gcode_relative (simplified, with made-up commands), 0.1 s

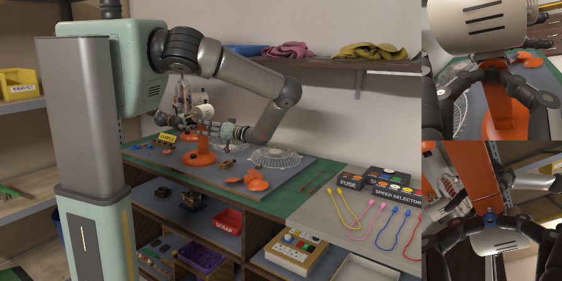R 531 -83 958, 21 98 0, -95 20 26, 12, tips 0 -18 129, 23 91 138, 0 12 131, -23 91 138. L 551 -8 958, -18 -98 2, -95 17 -26, 15, tips 0 17 144, 23 -84 143, 0 -15 146, -23 -84 143. Base. Camera -755 -717 1369, 85 42 -31, 43 -90 -2

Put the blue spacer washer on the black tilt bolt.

T1 G91 G1 X1.4 Y4.8 Z0.0 A-0.4 B0.1 C0.5 S0.0
T2 G91 G1 X0.0 Y0.0 Z0.0 A0.0 B0.0 C0.0 S0.0
